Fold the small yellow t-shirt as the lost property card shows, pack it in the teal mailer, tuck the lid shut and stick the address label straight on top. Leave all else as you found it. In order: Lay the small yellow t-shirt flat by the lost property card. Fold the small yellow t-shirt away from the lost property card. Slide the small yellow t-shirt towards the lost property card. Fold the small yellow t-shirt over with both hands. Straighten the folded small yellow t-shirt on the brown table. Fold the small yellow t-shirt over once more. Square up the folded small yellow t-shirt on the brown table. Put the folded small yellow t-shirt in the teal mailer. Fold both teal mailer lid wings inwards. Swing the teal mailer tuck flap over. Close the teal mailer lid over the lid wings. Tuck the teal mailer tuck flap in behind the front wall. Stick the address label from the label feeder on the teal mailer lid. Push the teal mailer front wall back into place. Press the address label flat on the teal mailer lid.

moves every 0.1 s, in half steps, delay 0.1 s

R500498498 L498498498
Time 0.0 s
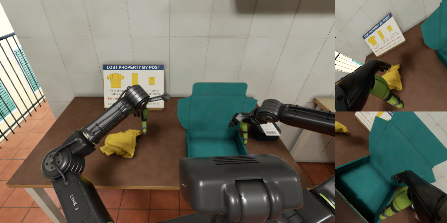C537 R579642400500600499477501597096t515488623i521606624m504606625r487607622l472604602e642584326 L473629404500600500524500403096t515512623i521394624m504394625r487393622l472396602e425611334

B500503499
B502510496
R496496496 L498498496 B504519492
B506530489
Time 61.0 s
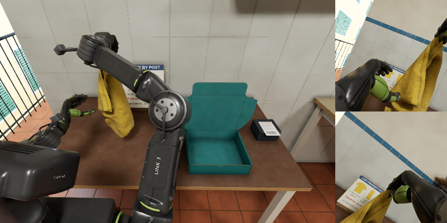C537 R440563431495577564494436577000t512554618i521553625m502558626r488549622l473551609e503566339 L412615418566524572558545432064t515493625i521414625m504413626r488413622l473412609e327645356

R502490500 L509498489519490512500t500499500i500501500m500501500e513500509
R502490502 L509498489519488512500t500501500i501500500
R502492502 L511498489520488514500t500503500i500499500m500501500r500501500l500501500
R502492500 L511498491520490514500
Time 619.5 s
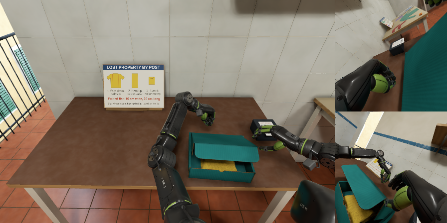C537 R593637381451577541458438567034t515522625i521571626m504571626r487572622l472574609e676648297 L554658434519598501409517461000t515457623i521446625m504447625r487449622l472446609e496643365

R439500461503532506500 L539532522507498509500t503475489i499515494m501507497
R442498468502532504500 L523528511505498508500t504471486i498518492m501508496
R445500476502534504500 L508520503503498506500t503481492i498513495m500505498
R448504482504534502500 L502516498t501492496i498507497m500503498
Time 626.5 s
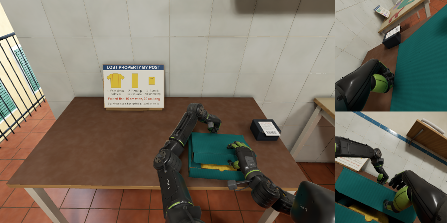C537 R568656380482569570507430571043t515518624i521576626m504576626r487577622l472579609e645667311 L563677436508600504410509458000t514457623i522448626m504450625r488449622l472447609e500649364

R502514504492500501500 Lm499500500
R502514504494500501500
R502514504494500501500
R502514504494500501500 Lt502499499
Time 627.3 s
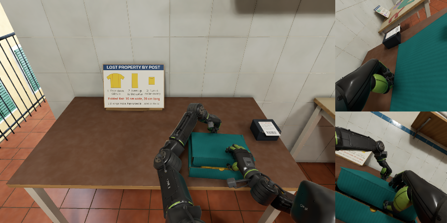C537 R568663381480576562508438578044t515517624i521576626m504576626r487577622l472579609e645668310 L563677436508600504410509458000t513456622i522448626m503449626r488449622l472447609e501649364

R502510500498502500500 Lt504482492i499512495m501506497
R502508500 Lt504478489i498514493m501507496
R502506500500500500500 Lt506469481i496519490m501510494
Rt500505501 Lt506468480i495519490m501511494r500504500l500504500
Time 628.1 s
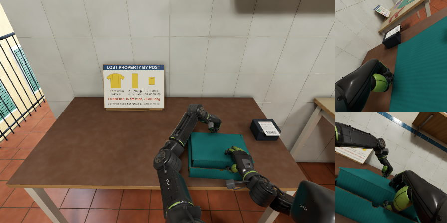C537 R568666381480577561508439579045t515516625i521576626m504577625r487577622l472579609e645669310 L563677436508600504410509458000t512445618i521453624m502450625r488450621l473447609e500649364

hold
R502498500500500500500i500501500 Lt507476484i498518490
R502498500496500500500t500505499 Lt504488493i499511496m503507497
R502496500492502501500t500504499i500502500m500501500r500501500l500501500 Lt503494496i500507498m503505498
R500494500486502500500 Lt501501499i500503499m502503498
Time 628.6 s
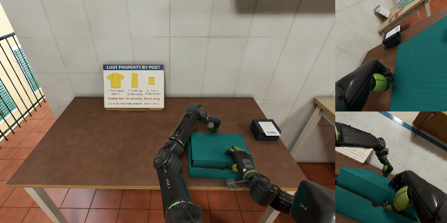C537 R568666380480578559508441580046t515516625i521577626m504577625r487577622l472579609e645669310 L563677437508600504410509458000t514444619i524453625m503450625r487450622l473447609e500649364

R500494500482502500500t500504499i500502499m500502500r501503500l500503500 Lt499507502i498498500m501501499
R500494498480502500500t500504499 Lt499508503
R500496496478502500500t500503500i500503500m500503501r500504500l500503500 Lt499506503
R499498494476502499500 Lt498506503i500499501
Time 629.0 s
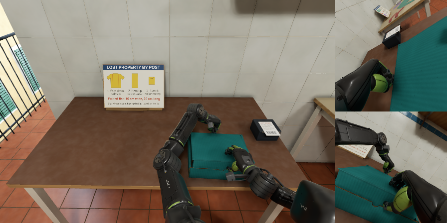C537 R567665380481585549509452587050t514515624i521578625m504580625r488580622l472582609e643666312 L563677436508600504410509458000t514448619i523452625m504450625r487449622l473447609e500649364

R499500490477502496500t501500500i500503501m500503501l500502500 Lt498506502i501498501
R499504488483502496500t501497500e491484511 Lt497507502
R499510488490502497500t500496500i500501500l500502500 Lt497507501m500501500
R499514488494502497500t500496500 Li501498500
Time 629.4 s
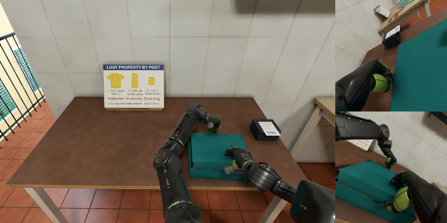C537 R567666378484592537510464593054t515515624i521582626m504585626r487583622l473584609e640663315 L563677436508600504410509458000t514448619i524451625m504450625r487449622l473447609e500649364

R499518488494502497500m500497499 Lt496507501
R499518490496500496500 Lt496507502i502497501
R499514492m499495499 Lt496507502
R499510494500500498500 Lm500499500
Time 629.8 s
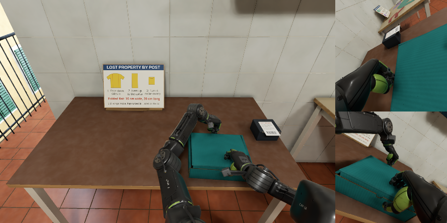C537 R567670376487593534510468594057t515512624i521582626m504585625r487583622l473585609e639663315 L563677436508600504410509458000t514449618i525452625m504451625r487449622l473447609e500649364

R500508496500502498500m499495500 Lt495507501
Rm500495500 Li502496501m500499500
R502502496
R502500496
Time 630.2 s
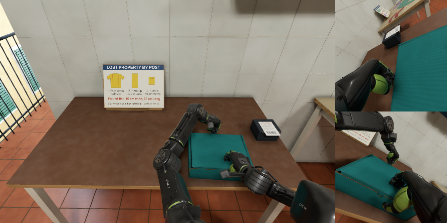C537 R567671376488593534510467594056t515512624i521582626m504583625r487583622l473585609e639664315 L563677436508600504410509458000t514450617i526451625m504451624r487449622l473447609e500649364

Rm500495500
hold
Lt494516503i500498500m500498501
R500502496 Li500501500
R500504496 Li499501500m500498501
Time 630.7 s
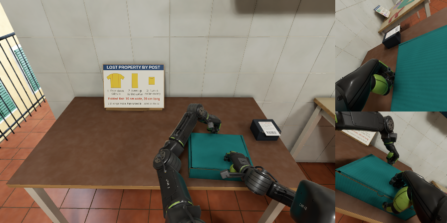C537 R567671376488593534510467594055t515512624i521582626m504582625r487583622l473585609e639664315 L563677436508600504410509458000t515452617i527448626m504452624r487449622l473447609e500649364

R502506496 Li498502500
R502504496 Lt502488496i496509497m501504498
R502504496m501498500 Lt505476491i496514494m501507496
R500506496 Lt506471487i496517492m501508495
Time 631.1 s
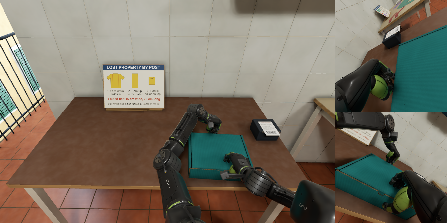C537 R567673375488593534510467594055t515512624i521582626m504581625r487583622l473585609e639665314 L563677436508600504410509458000t509464619i525450626m504451625r487449622l473447609e500649364

R500506496m501499500 Lt506475488m501509495
R502504496 Lt506476487i498509494m501512493
R502504496m500500499 Lt508477488i501511493m500513493
R500506498
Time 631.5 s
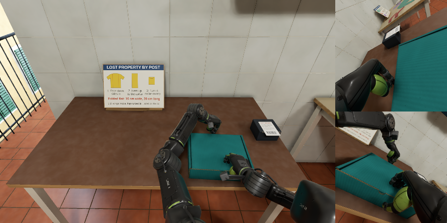C537 R567674375488593534510467594055t515512624i521582626m505581625r487583622l473585609e639665314 L563677436508600504410509458000t509453617i518459622m506448626r487449622l473447609e500649364

Rm499500500 Lt507480490i501509496m498512494
Lt506488494i501505498m498510495
Lt504495498i503501501m498508497
Lt504502501i504497502m498505498
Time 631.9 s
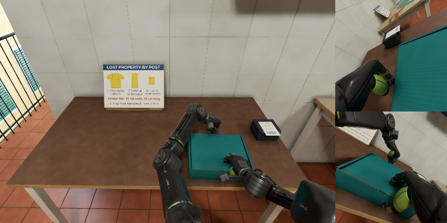C537 R567674375488593534510467594055t515511624i521582626m504582624r487583622l473585609e639666314 L563677436508600504410509458000t510452618i519459622m506447626r487449622l473447609e500649364

R502500498 Lt503510503i505492503m499503499
R504484498m500500502 Lt502509503m500502499
R508464495t500501500i500499500m500500501r500499500l500499500 Li501494502
R513450494504498500500e509474509
